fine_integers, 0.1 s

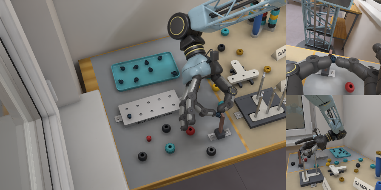R 500 206 876, -92 -8 -38, -16 97 17, 7, tips 0 -16 158, 30 95 176, 0 14 161, -30 95 176. Base. Camera -47 462 1715, 62 -6 -78, -19 -98 -8
49979,20583,87605,2656,-19385,-587,724,0,-1626,15808,3034,9478,17581,0,1428,16125,-3035,9468,17605,0,0,0

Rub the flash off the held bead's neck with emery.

49955,20424,85844,2646,-19348,-577,0,0,-723,15215,3034,9568,17569,0,-273,15130,-3034,9476,17598,-14,0,0
